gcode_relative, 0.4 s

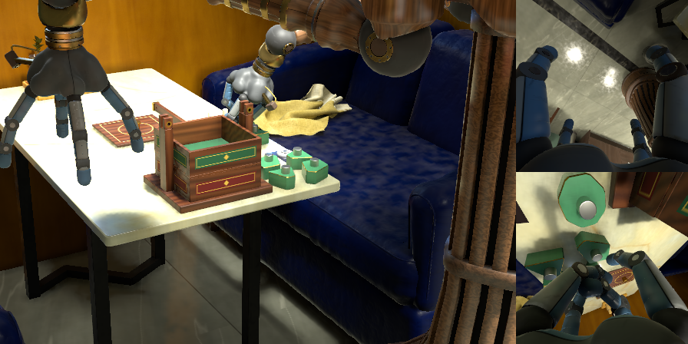R 732 -260 86, 48 13 -87, 84 23 50, 0, tips 0 12 158, 25 0 179, 0 -25 113, -25 0 179. L 489 643 358, 0 0 -100, 77 -64 -1, 195, tips 0 110 179, 110 0 179, 0 -110 179, -110 0 179. Base. Camera -433 1657 895, 45 -80 -39, -87 -49 2

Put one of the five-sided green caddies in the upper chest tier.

T1 G91 G1 X-1.0 Y0.4 Z-9.5 A0.0 B0.0 C0.0 S0.2
